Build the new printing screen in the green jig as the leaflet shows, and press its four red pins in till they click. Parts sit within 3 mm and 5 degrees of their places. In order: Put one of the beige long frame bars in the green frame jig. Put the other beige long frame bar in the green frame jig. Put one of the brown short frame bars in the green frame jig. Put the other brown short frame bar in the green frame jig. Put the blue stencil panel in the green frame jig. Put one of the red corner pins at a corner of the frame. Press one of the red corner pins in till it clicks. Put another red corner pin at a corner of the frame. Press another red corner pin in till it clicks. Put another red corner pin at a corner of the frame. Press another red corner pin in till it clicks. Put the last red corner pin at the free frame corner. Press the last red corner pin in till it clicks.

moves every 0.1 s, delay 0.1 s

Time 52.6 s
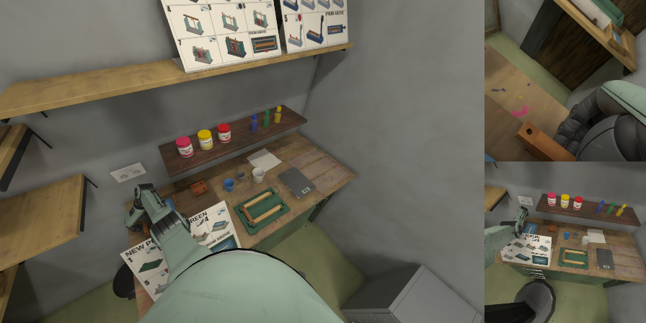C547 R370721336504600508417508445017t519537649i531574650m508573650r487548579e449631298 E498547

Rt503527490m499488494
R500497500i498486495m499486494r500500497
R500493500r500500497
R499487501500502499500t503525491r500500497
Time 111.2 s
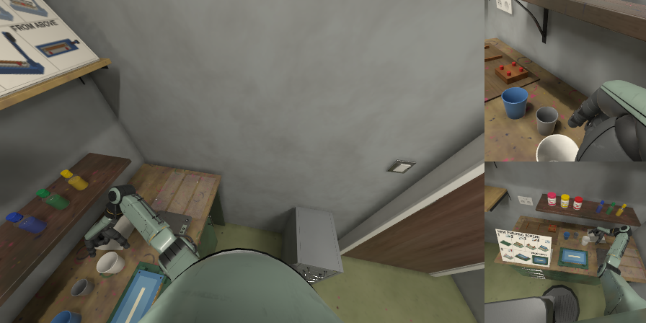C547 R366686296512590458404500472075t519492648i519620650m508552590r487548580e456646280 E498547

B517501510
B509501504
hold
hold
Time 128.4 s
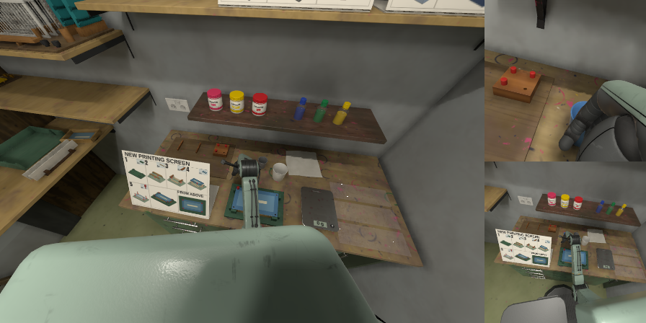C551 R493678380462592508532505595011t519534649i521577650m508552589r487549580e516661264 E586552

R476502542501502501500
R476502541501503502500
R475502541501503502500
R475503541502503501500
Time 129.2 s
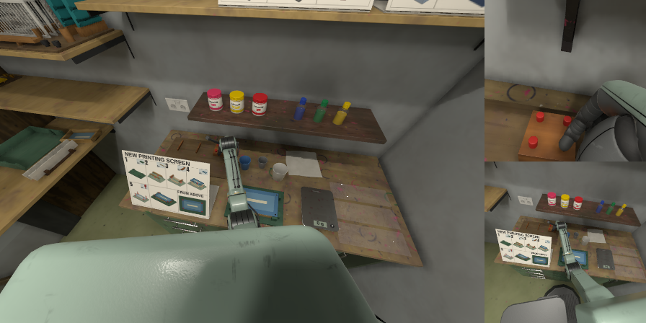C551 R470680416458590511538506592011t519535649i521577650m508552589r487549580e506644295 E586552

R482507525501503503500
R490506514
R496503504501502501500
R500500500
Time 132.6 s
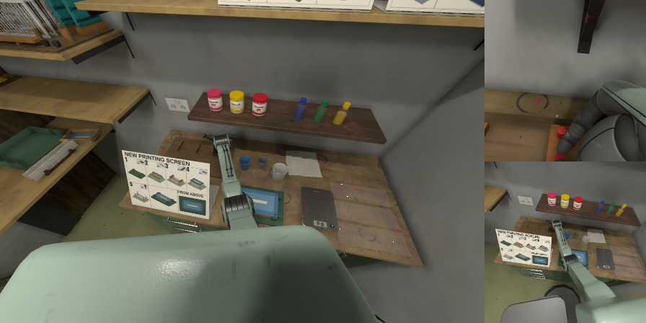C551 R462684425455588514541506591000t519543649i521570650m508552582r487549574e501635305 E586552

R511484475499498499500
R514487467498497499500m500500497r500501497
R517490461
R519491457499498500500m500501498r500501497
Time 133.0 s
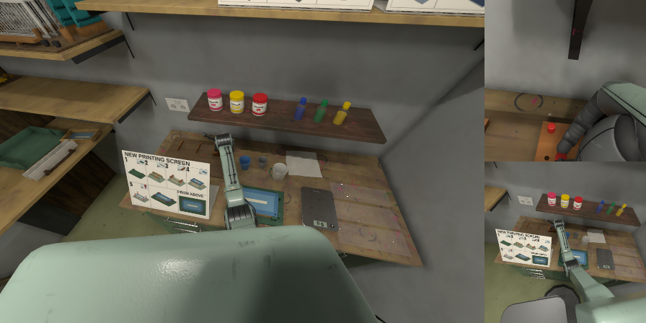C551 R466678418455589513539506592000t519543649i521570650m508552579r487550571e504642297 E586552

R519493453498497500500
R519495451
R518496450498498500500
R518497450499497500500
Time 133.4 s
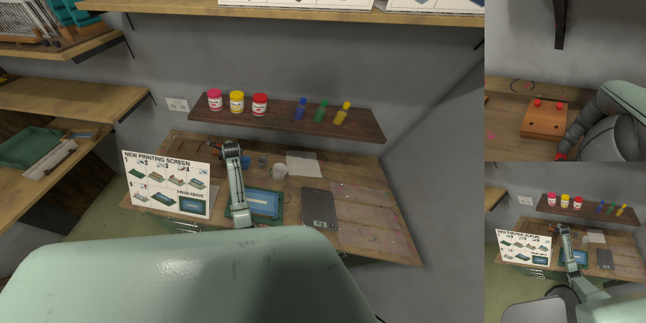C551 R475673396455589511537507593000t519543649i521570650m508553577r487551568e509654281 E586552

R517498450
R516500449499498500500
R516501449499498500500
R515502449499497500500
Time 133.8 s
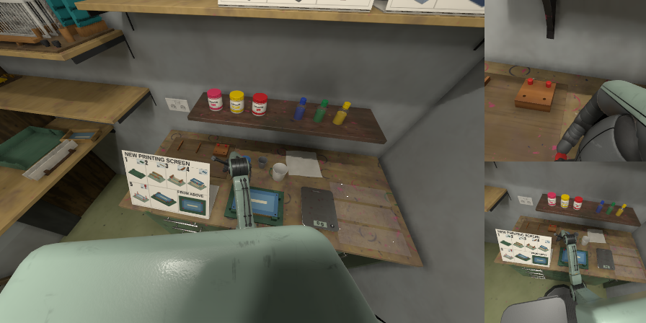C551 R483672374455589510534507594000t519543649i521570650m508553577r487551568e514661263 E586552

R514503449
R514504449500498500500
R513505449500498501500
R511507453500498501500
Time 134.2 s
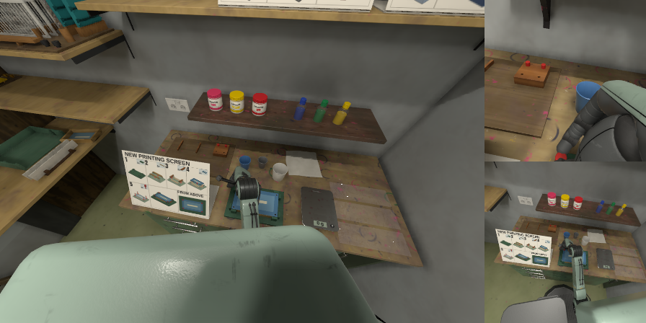C551 R490673352455589509532506595000t519543649i521570650m508553577r487551568e518666242 E586552

R509508459500498500500
R507510469499498500500
R505510479499498501500
R502506490
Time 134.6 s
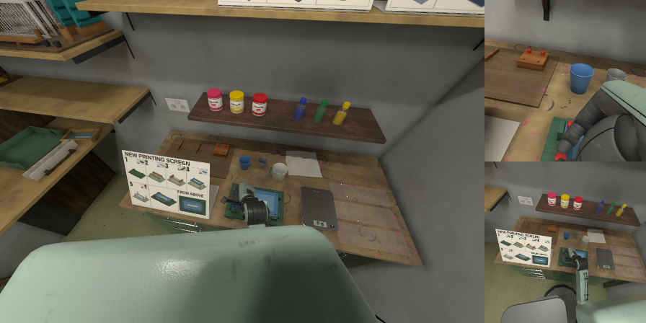C551 R494676334454588509529506595000t519543649i521570650m508553577r487551568e519666223 E586552

R501503497
hold
R500500500
R500500500
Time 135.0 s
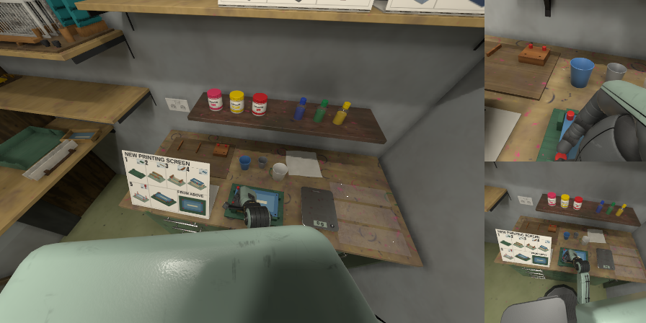C551 R495678331453588508528507596000t519543649i521570650m508553577r487551568e519665219 E586552

R500503499502500499500
R500506498503500499500
R499508499
R500509500
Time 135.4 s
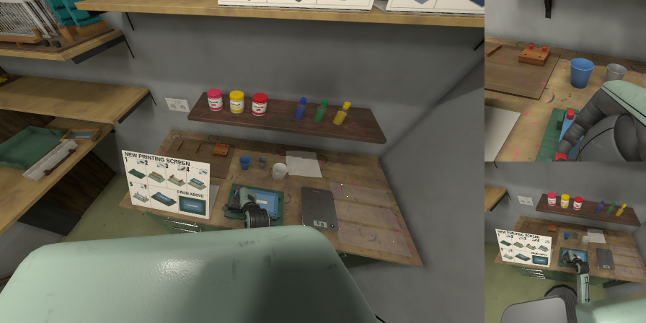C551 R495680331454588510528504596000t519543649i521570650m508553577r487551568e519665217 E586552

R500509500
R500508500
R500508500
R500507499
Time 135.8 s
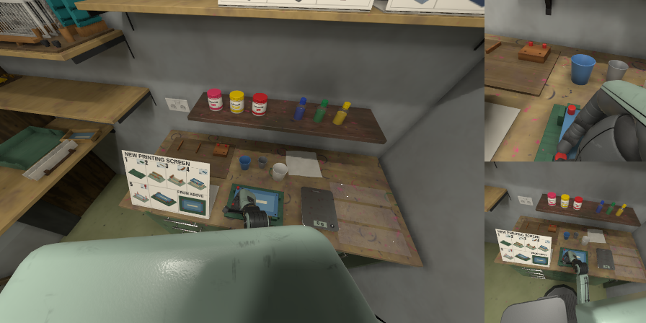C551 R495683331454588510528504596000t519543649i521570650m508553577r487551568e519664215 E586552

R500505499
R500503500
hold
hold
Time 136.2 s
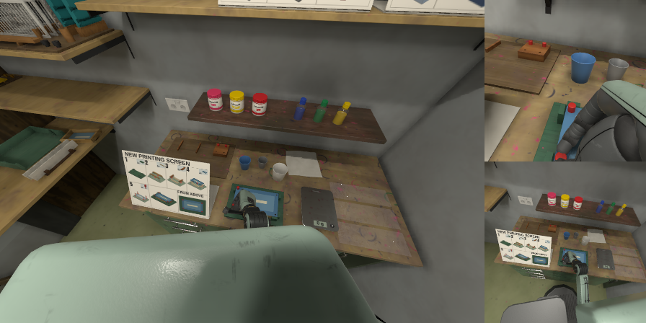C551 R495684331454588510528504596000t520543649i521570650m508553577r487551568e519664214 E586552

R500500500
hold
hold
hold
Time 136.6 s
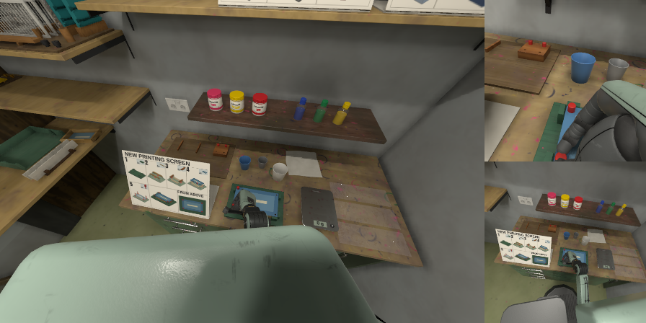C551 R495684331454588510528504596000t520543649i521570650m508553577r487551568e519664214 E586552

Rt502513496i502489496r500501500
Rt501505499i501496499
Rt500499500i500501500r500499500
Rr500499500
Rt500499500
Ri500501500
Rt500498500i499503500
Rt500493500i499507500m500500502r500499503
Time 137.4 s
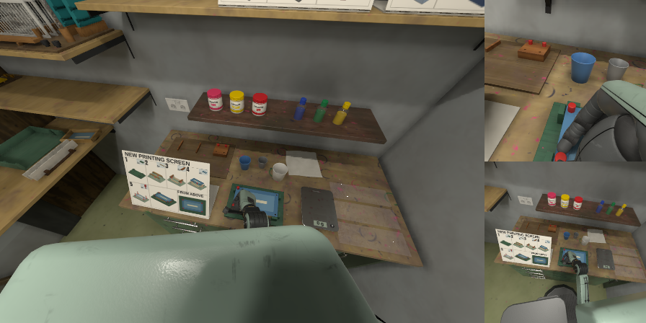C551 R495684331454588510528504596003t519541649i521572650m508553577r487550568e519664214 E586552

Rt500492499i499506500m500499506r500499506
Rt500495500i500503500m500499505r500499506
Rt500499500m500499508r500499507
Ri500499500r500499506
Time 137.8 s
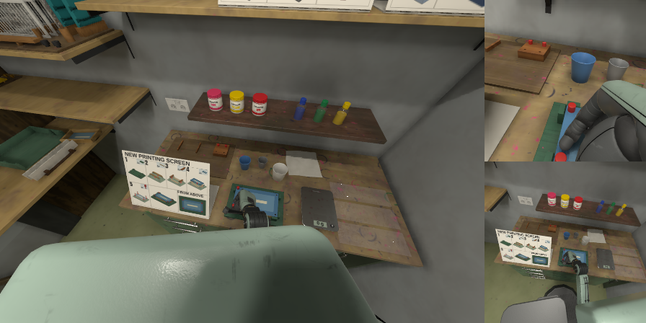C551 R495684331454588510528504596013t519534649i521579650m508552581r487549573e519664214 E586552

R500499500m500500506r500499505
R500491500r500500503
R500484501500500499500m500500503
R502486511499500494500
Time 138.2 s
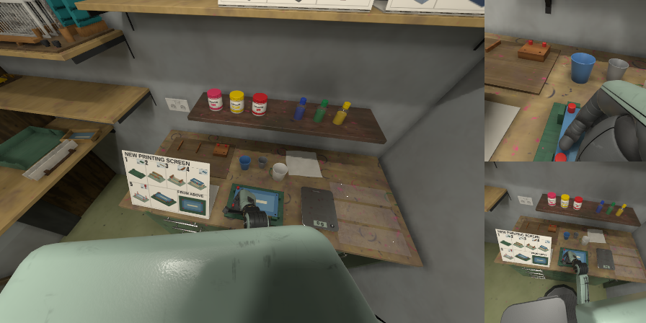C551 R495683331454588510528504596011t519534649i521578650m508552588r487548579e519664215 E586552

R504495521497500489500
R503503518498500491500
R501508507
R501508499
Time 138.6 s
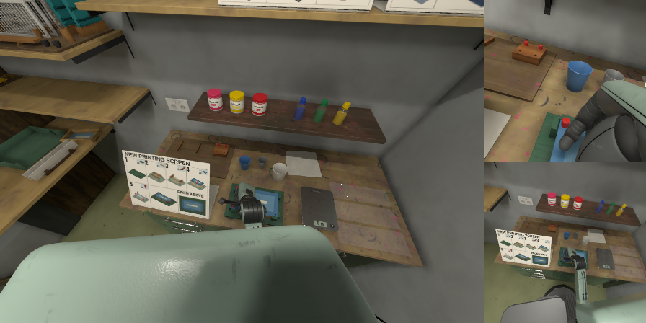C551 R497680337464593508529503596011t519534649i521578650m508552589r487548580e519666225 E586552

R501509497
R500510499
R500511500
R500513500t497497501
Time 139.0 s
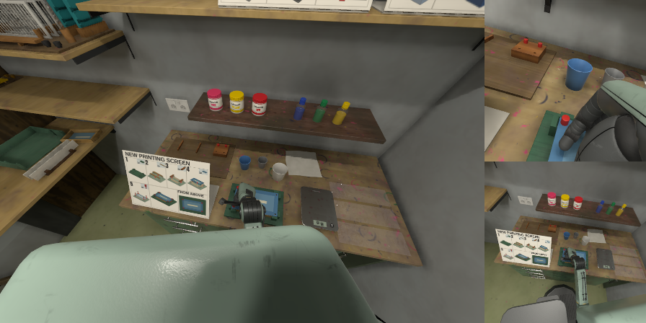C551 R497682338464593509529502596009t522536648i521578650m508552589r487548580e519666226 E586552

R500512499
R500512498t496497500
R500514498t495497500
R500514499t494496500
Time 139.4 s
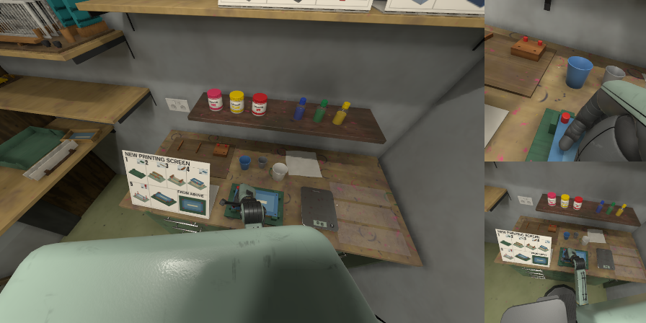C551 R497683338464593508529502596010t523536649i521578650m508552589r487548580e519666224 E586552

Rt492496501
Rt491496501
Rt490496501
Rt489495501
R498507500
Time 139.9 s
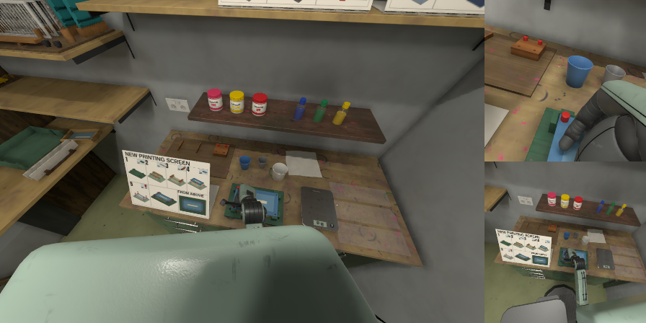C551 R497684338464593508529503596010t523536648i521578650m508552589r487548580e519666224 E586552

R498501501t488495501
R499495501500500499500t489495501
R499490501t491496501
R499485506501501500500t501500500
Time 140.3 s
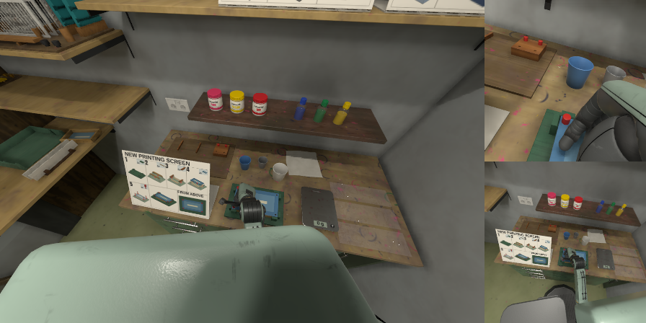C551 R497682337465593507529504596013t514532649i521578650m508552589r487548580e520666225 E586552

R500484514501502501500t507503500
R500488530501503501500t508503499
R499492545501504502500
R497495552500504502500t502501500
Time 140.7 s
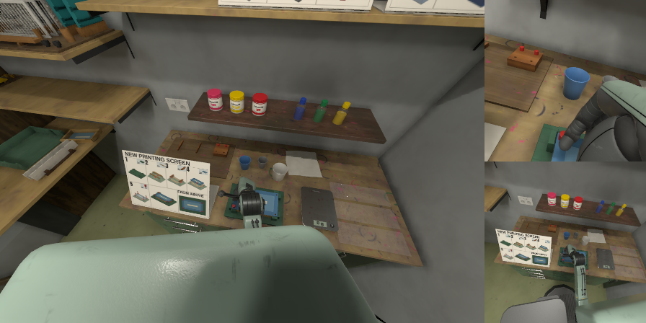C551 R497677342464593509531503595013t516533649i521578650m508552589r487548580e519666235 E586552

R496498552500504501500
R495500550501505501500
R494501550502505501500
R493502550503505501500
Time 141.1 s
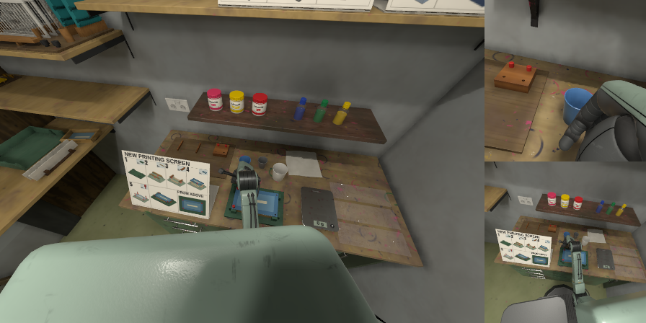C551 R495675364462592511537504593011t519534649i521578650m508552589r487548580e516664255 E586552

R491504551503505501500
R490505550503506501500
R490505550503506502500
R489506549504506502500
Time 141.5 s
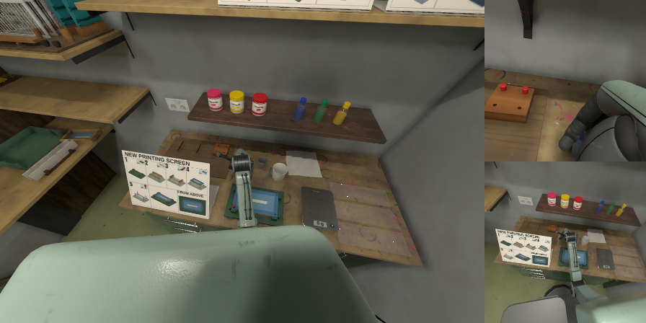C551 R491676387462591516543502590011t519534649i521578650m508552589r487548580e513658272 E586552

R488507549504506502500
R487507548504507503500
R487507548504507504500
R488507544504507504500
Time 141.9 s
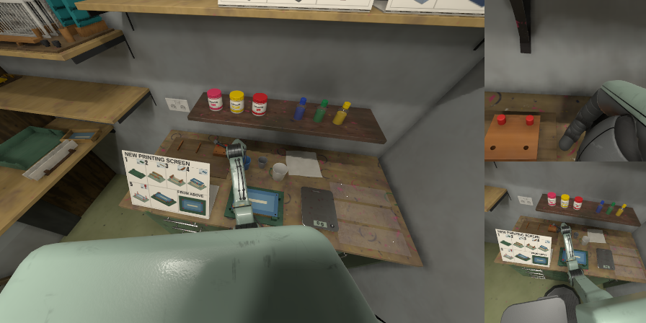C551 R485679409460589523551501586011t519534649i521578650m508552589r487548580e509650288 E586552

R489506540504507505500
R490505535503506506500
R492504528502506506500
R496503519501505505500
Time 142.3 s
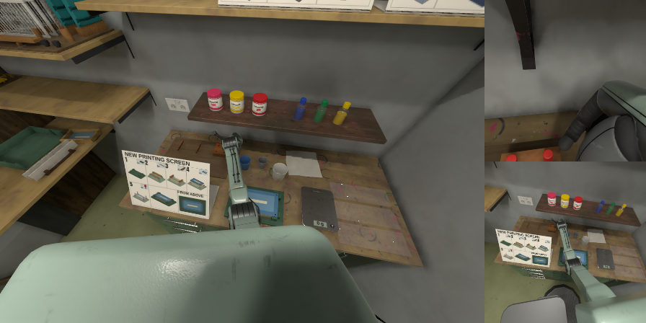C551 R479682431455584530559502580011t519534649i521578650m508552589r487548580e506639302 E586552

hold
R500500501
R500500499500501500500
hold
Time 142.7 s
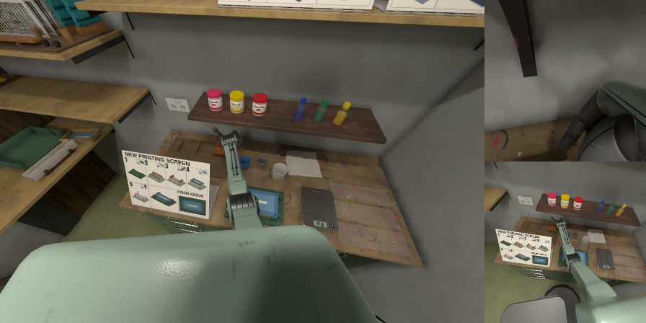C551 R478683436453582533563505578011t519534649i521578650m508552589r487548580e505634306 E586552

hold
hold
R499509499
R499517499
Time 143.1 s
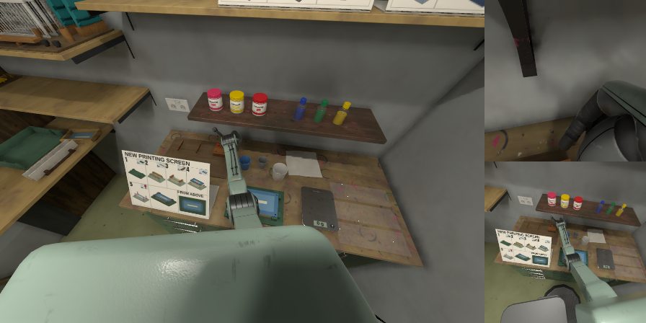C551 R478683436453582533563505577011t519534649i521578650m508552589r487548580e505634306 E586552

R499516499
R500510500
hold
hold
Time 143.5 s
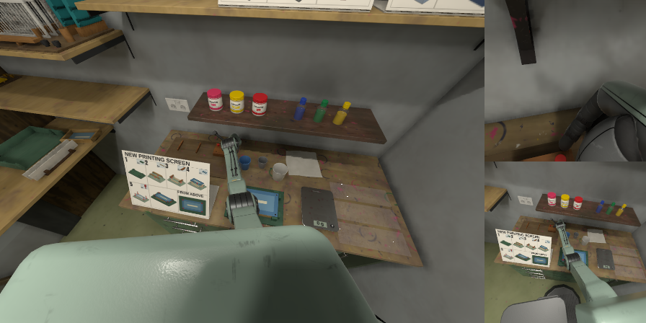C551 R477688435453582533563505577011t519534649i521578650m508552589r487548580e504633307 E586552

hold
Rt500505500i500496500
Rt500506500i500495500
Rt500506500i501494500
Rt500506500i500499500
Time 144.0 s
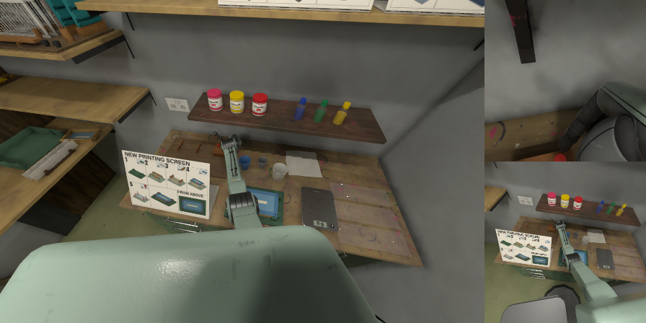C551 R477689436453582533563505577007t520538649i521576651m508552589r487548580e504633307 E586552

Rt500502499i501496499
Rt500505498i501492498m500501498r500500498
Rt501509497i502487497m500499496r500500496
Rt501508497i502488496m500500496
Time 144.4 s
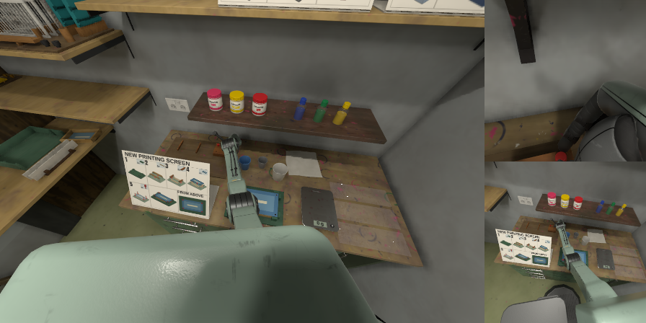C551 R477689436453582533563505577003t520541649i521576651m508552589r487548579e504633307 E586552

Rt501509497i502487496m500500496r500500496
Rt501511496i502486495m500500496r500500497
R500500499t501512496i502484495m500500496r500500497
Rt501513496i502483494m500500496r500501497
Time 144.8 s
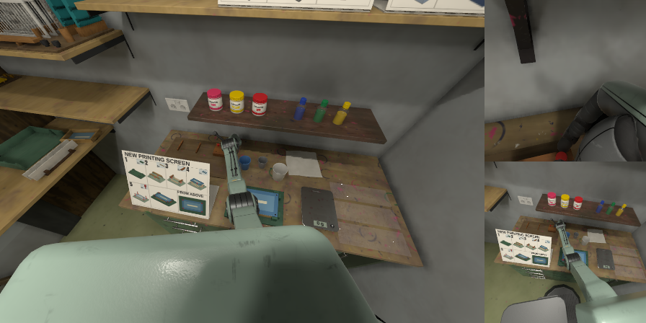C551 R477689436453582533563505577002t520542648i522575651m508552585r487548575e504633307 E586552

Rm500500496r500501497
Rm500500496r500501497
R500499499m500500497r500501497
Rm500501497
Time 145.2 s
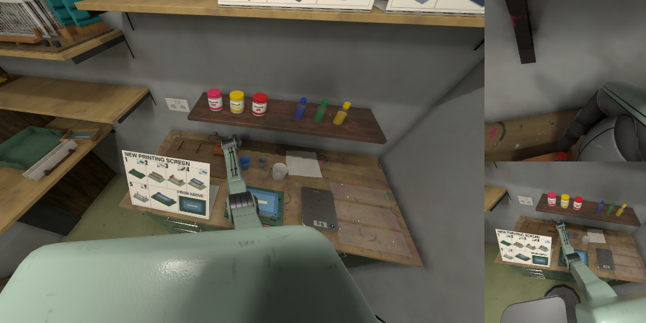C551 R477689436453582533563504577001t519543648i521574651m509552579r487550571e504633307 E586552

R500498498500499501500r500501498
R500494498m500502499r500502498
R501489499m500501499
R501484500t502510497i502491497
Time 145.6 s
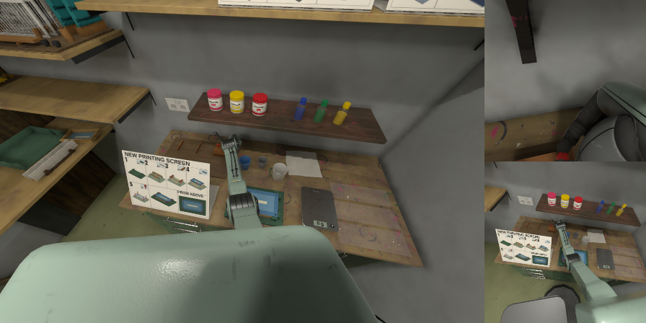C551 R477688435452582533562505578000t519543648i521571649m509553576r487551568e505634306 E586552

R501483498500500499500t502506499i501495499
R504485489502498497500t501505499i500496499r500500501
R509487479504496495500m500500501
R516486472504496495500t501507498i501493498
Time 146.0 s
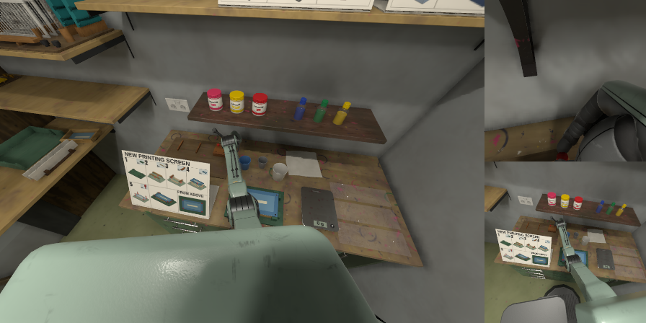C551 R478681433454582534562502579001t519543648i522572650m509554575r487552567e505637303 E586552

R520483470502497496500t501509497i501492498
R524482468501497497500t501511496i501490497
R529481465500497497500t502512496i502488496
R533482462499497497500t502513496i502487496m500500499
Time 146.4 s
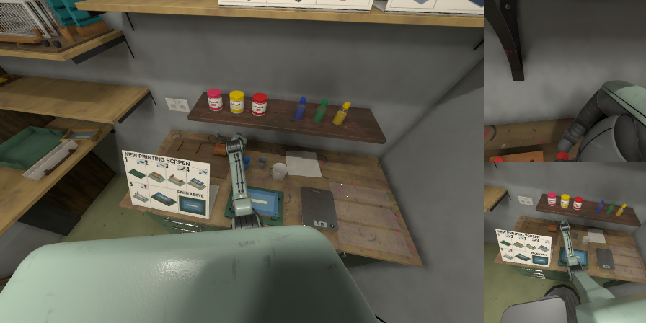C551 R487674421458583535558495581000t519543648i521572650m509554576r487552568e510648291 E586552

R535483460498498498500r500500499
R536486459497498500500
R537490460497498500500
R537494460497499500500
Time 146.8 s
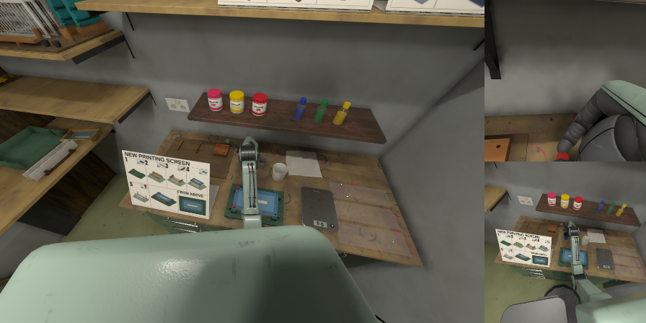C551 R502667403459585533555495583000t519543648i521571650m509554575r487552567e516656278 E586552

R537496459497499501500
R537499458497499502500
R538502458
R537505458498499502500
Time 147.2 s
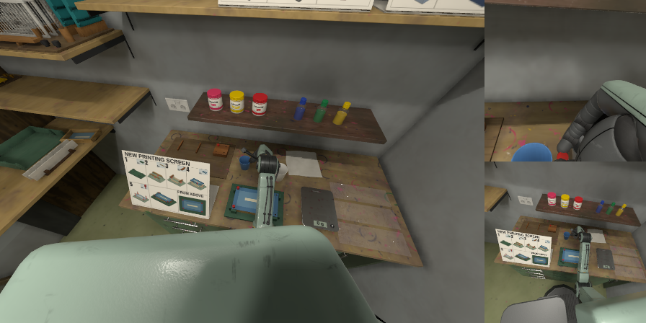C551 R519665385458586529554498584000t519543648i521571650m509554575r487552567e522661266 E586552

R536508458498499503500
R536512459498499503500
R535514459499499503500
R533515460499499503500
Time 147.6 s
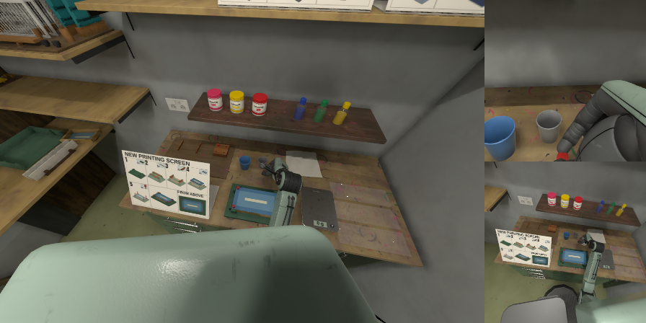C551 R535668367454585527553501584000t519543648i521571650m509554575r487552567e525664253 E586552

R529516463499499502500
R524517470500500502500
R517516478500500503500
R510512487
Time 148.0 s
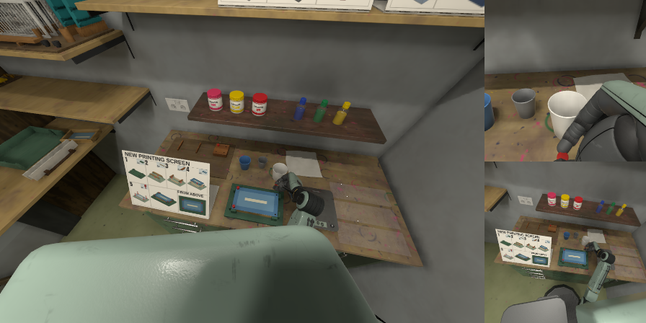C551 R548675352451583527553503585000t519543648i521571650m509554575r487552567e523666242 E586552

R505506495
Rt501511497i502490497
R500500500t501506498i501494498
Rt501505499i501496499
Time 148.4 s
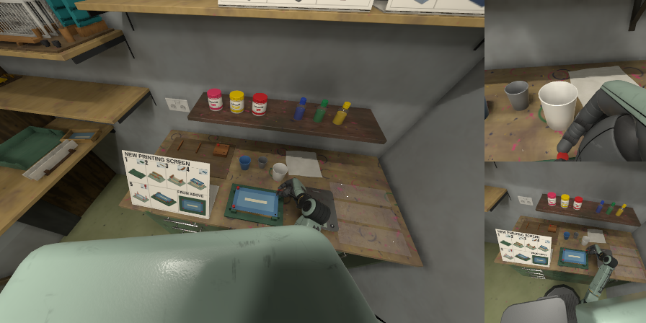C551 R551678348449582527552505585000t519543648i521571650m509554575r487552567e523666239 E586552

R498501499500500499500m500500501r500499501
R496502498501499497500
R496504498502499496500
R498505499
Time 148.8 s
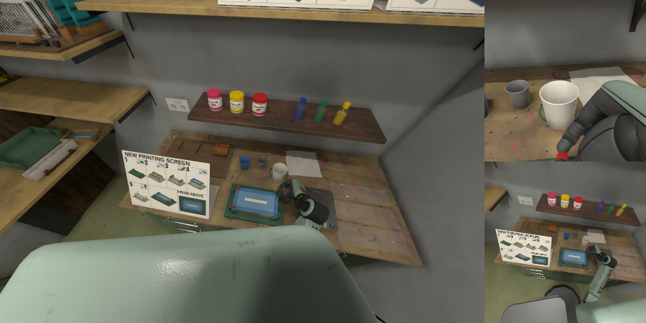C551 R550678348451583527552503585001t519543648i522572650m509554576r487551568e522666238 E586552

R499506500
R500507501
R500508500
R500508500
